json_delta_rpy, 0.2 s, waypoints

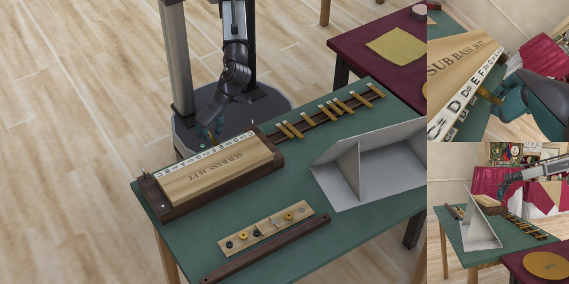R 591 -404 75, 1 -2 -100, 0 -100 2, 13, tips 15 33 122, 24 61 123, 6 62 123, -8 29 64, -17 31 56. Base. Camera 1743 -938 1334, -64 30 -71, 48 87 -7

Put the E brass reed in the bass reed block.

{"arm": {"position": {"x": 10.3, "y": -0.5, "z": -0.1}, "rotation": {"roll": 0.6, "pitch": 0.5, "yaw": 0.2}, "grip": 0.01, "thumb": {"thumb_x": 1.0, "thumb_y": 13.1, "thumb_z": -4.1}, "index": {"index_x": -1.1, "index_y": -7.3, "index_z": -1.8}, "middle": {"middle_x": -0.7, "middle_y": -7.4, "middle_z": -2.9}, "ring": {"ring_x": -0.2, "ring_y": 0.2, "ring_z": -0.8}, "little": {"little_x": 0.3, "little_y": 0.0, "little_z": 0.4}}, "base": {"forward": -0.2, "left": -0.2, "turn_left": 0.0}}
